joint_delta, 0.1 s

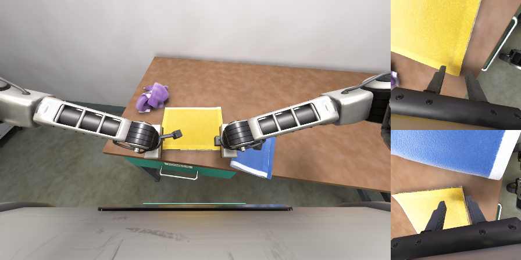R joints 75 35 -117 123 -140 72 13, 343 -111 849, 31 0 -95, -95 0 -31, 42. L joints 77 40 -119 126 -141 70 12, 340 140 849, 31 0 -95, -95 0 -31, 42. Torso joints 480. Base. Head 0 58. Camera 109 0 1338, 53 0 -85, 0 -100 0

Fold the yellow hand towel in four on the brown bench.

R514507518512535512504503 L516515513517527510504503 B500500500 E500500
